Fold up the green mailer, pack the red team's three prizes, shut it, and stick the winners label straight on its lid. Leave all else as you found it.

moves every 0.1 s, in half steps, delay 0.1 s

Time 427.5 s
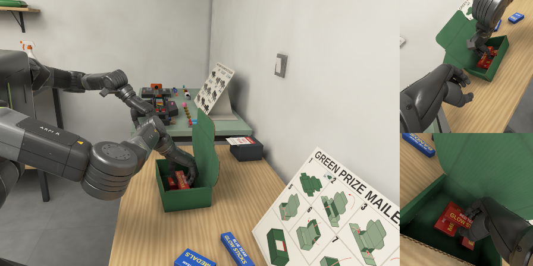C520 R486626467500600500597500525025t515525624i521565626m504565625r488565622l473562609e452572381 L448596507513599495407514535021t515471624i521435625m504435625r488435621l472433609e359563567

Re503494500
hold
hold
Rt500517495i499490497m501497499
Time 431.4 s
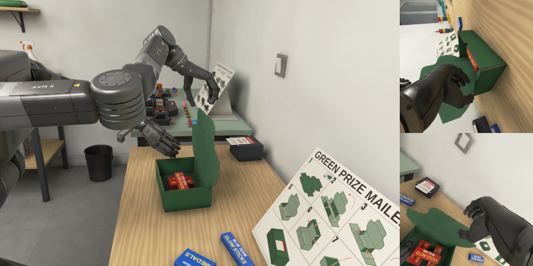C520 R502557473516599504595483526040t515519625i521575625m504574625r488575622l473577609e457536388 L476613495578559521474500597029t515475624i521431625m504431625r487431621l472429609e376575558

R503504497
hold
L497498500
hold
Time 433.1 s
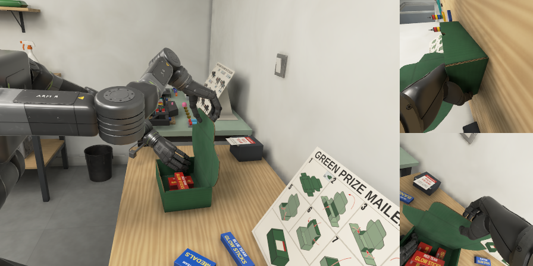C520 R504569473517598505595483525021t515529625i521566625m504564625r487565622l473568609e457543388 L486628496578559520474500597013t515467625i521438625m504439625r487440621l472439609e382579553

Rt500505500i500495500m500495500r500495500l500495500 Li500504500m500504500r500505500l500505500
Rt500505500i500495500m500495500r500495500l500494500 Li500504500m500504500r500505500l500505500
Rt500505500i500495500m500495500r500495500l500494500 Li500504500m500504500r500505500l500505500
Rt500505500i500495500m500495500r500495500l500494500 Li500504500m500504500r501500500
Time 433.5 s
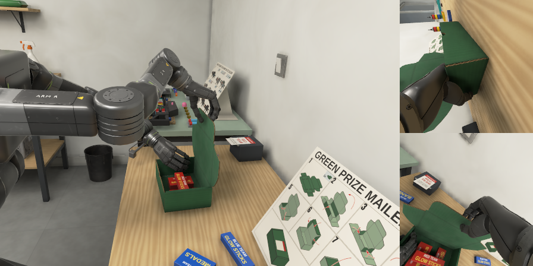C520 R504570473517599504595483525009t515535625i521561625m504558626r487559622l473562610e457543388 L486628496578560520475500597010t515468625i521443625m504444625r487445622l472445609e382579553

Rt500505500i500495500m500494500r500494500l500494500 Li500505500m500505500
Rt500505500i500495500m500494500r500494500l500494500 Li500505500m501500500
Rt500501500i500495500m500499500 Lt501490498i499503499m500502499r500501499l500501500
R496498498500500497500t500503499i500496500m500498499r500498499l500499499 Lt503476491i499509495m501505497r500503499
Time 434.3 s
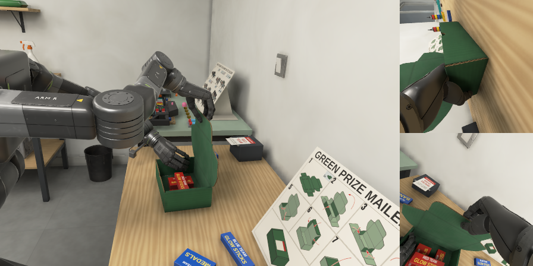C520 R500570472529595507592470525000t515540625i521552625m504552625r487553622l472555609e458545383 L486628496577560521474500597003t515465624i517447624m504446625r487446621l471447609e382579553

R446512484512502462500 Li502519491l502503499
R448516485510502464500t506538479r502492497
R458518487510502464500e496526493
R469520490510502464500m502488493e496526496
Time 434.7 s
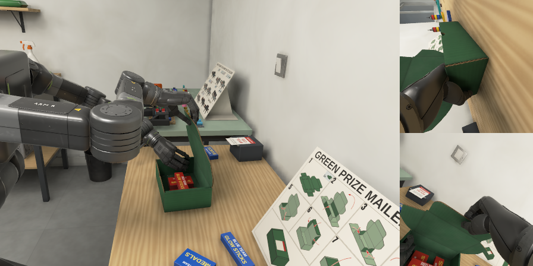C520 R490572470554583514580444522000t514540624i518552624m503552626r487553622l472555609e457551378 L486628496577560521475500597003t515465624i519447625m505446625r488446621l472448609e382579553

R483522493510502464500e496528501
R496526496510502467500e496530504
R507528499507502472500
R518532502507504478500
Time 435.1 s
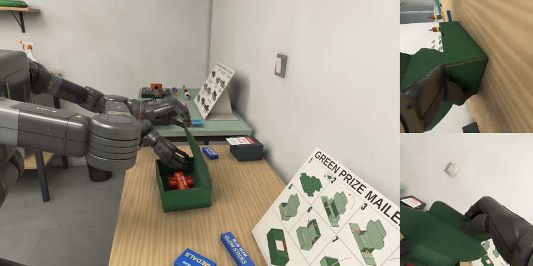C520 R486574469573565520563424518000t514541624i518552624m501552625r487553623l472555609e456555378 L486628496578560521475499597003t515465624i520447625m505446625r488446621l472448609e382579553

R528536504507504481500
R535536506507502483500
R538536506505502485500
R538534506505502488500
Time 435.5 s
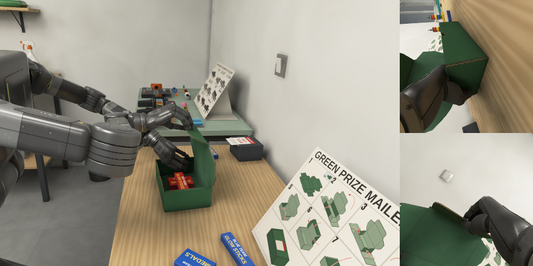C520 R491577470582552522550415514000t514540624i518552624m501553625r487552622l473552608e455560380 L486628496578560521475499597003t515465624i520447625m505446625r488446621l472448609e382579553

R539538508502502493500e497514511
R538538506501502499500t506537479m504486493e497510511
R527532503
R513526499500500506500
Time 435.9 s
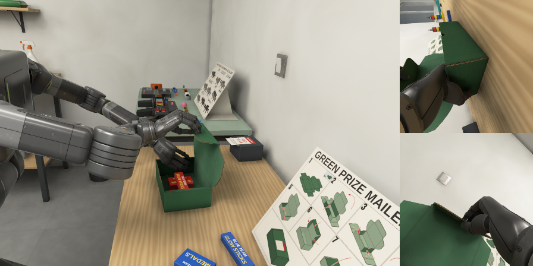C520 R498580472587544523543410512000t514540624i518553624m500554625r487552622l473552608e455561382 L486628496578560521475499597003t515465624i520447625m505446625r488446621l472448609e382579553

Rt507539478m504487494r501493497
R506522497
Rt504530486i501485494m503489496r501495498
R503520497498500513500t501511496i501495498m501496499r500498499
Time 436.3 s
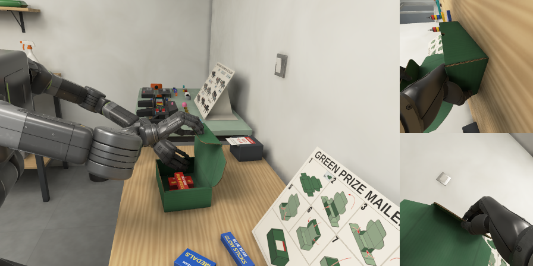C520 R498581472587544523542410512000t515541624i518553625m502555625r487553623l473552608e455562382 L486628496578560521475499597003t515465624i520447625m505446625r488446621l472448609e382579553

R500520497498500515500t500499500i501500500m499500500r501500500l500501500
R503520497499502514500t500499500i501501500m499500499r500501500l500502500
R506522497t500499500m499500499r500501500l500503500
R509522498t500500499i499501499m500500499r500501499l500503500
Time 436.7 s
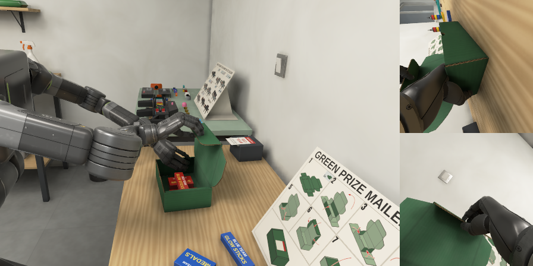C520 R498583472585548522546412512006t514536625i518557625m500559626r487556623l473553608e455562382 L486628496578560521475499597003t515465624i520447625m505446625r488446621l472448609e382579553

R509524498t500496499i500504500m501502499r500505500l500507500
R509526498t501490498i501511499m501507498r501509499l499512501
R506530497t501488498i501514499m503509498r500513498l499511501
R509528498t501492500i503513499r500508498l500509500 Lt503464482i500518491m500511493r500503499l502504499
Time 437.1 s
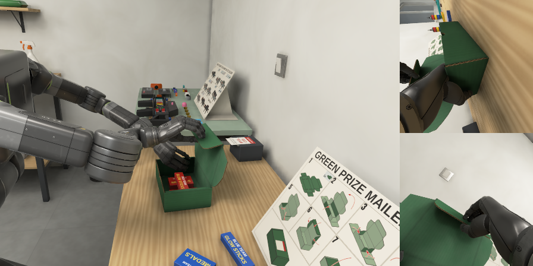C520 R498587472584549522547413512020t515530624i518564625m500567626r487563623l472563609e454564382 L486628496578560521475499597003t515465624i520447625m505446625r488446621l472448609e382579553

R510528499t500498501i504509500m505502499r501505499l500505500
R511524501m504497499e500504506
R510524502i501497501m503494499r501500500
R508520503t500501500i499493501m502492499r500498500 Lm501510495r501504499
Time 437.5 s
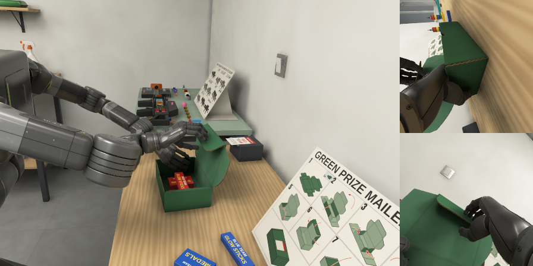C520 R500591472584549522547413512035t515525625i522575624m505576625r488570621l472569609e454566383 L486628496577560521475499597003t515465624i520447625m503447625r488446621l472448610e382579553

R508520503i499492501m501490499
Rm501489499
Ri500495500m499491499
hold
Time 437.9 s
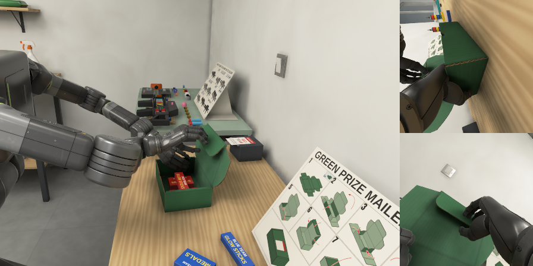C520 R501593472584549522548413512027t515526624i521569626m507567624r488568621l472569609e454567383 L486628496577560521475499597003t515465624i520447625m503447625r488446621l472448610e382579553

Ri500496499
R500498500500500500500
Rm500500501
R501500499m499501501
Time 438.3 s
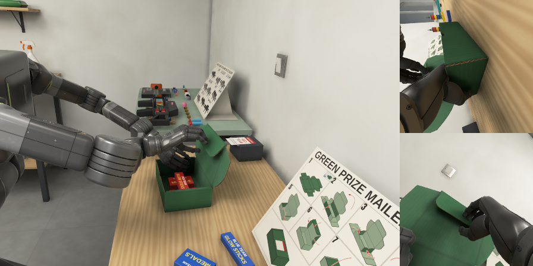C520 R500593472584549523547413512023t515526624i521566625m505563624r488568621l472569609e454567383 L486628496577560521475499597003t515465624i520447625m503447625r488446621l472448610e382579553

Ri500501500m499502501
Rt500499500i500503500m499503501r500501500l500501500 Lt502469486i500515493m501509496r500504498
Rt500497500i500505500m499506501r500503500l500503500 L499502501t500486496i500506498m501504499r500502499l501501499
Rm499507501 L499500499t500501500i499500500m500499500r500499500l500499500
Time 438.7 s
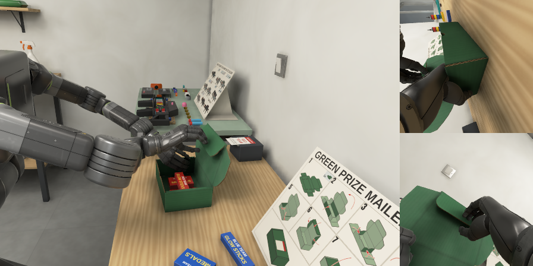C520 R500593472584549522547413512025t515526624i521567625m505565625r488569621l472570609e453567383 L486628496577560521475499597003t515465624i521447625m503447625r488446621l472448610e382579553

Rm499507501 L499500499499500499500i498499500
L497498497500500500500t500501499i499498499m500498499r500498500l500498500
L497496497t500501500i500498500m500498500r500497500l500497500
L497492497t500503500i500495500m500495500r500495500l500495500
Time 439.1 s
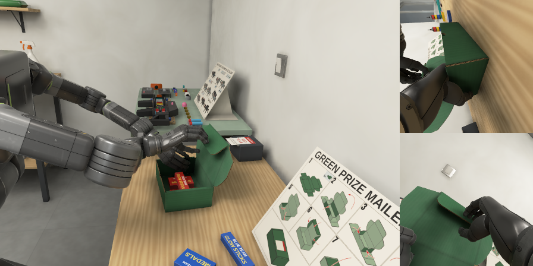C520 R501593473584549522548413512033t515523624i521570625m504572625r488571621l472572609e454567383 L486628496577560521474499597008t515468624i520445625m503445625r488445621l472447610e382579553

R490490495499500501500 L483470496500500497500t500508500i501489500m500489500r500491500l500486500
R475480490 L463444495499500496500t500508500i501489500m501489500r500491500l501484500
R455464486m500499500 L452426498491490505500t500504500m501492500r500491500
R441452483501500501500e506482486 L455420503482478522500
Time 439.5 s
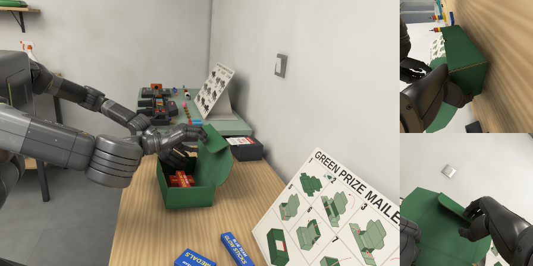C520 R498591472584550522548413513033t515523624i521570625m504573626r488571621l472572609e454566381 L481621495578560521474500597026t515476624i521434625m503434625r488435621l472432610e378577556

R440444476501500504500m500498500e507476481 L464426508474468534500
R445446466502498509500m500498500e506476471 L475442514470462541500
R459452448506496519500e501478445 L482456519467458544500
R475466428511494530500e496478415 L485462519467460544500
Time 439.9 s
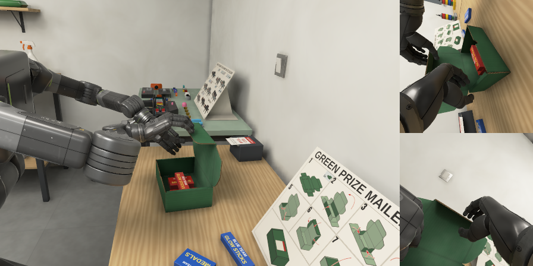C520 R486580466581553524552415512032t515523624i521570625m504571626r488571621l472572609e455561375 L473608498555581523451509587028t515475624i521432625m504432625r488431621l473429610e378572559

R490472415515494538500e487474390 L489460521467460541500
R496478409516492542500e476470378 L490462522465458539500
R500482411516492542500e465466375 L496464525464458538500
R502486409516492542500e453464376 L500464530461458535500
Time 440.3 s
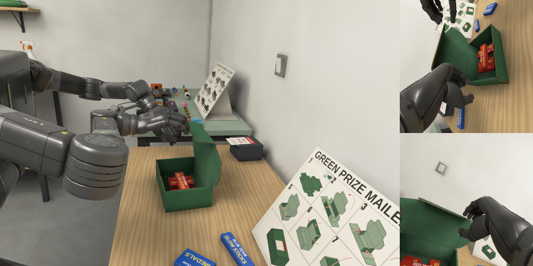C520 R483576450563570534573432508032t515523624i521570625m504571626r488571621l472572609e450555350 L470601502523597512425510565028t515475624i521432625m504432625r488431621l473429610e380567559

R509486414516492542500e442462382 L504460531460456528500
R515488419518492543500e435464392 L508460533459454523500
R529492431519492542500e437468409 L515460535458454519500
R543496440519492542500e445470431 L521460535455452513500
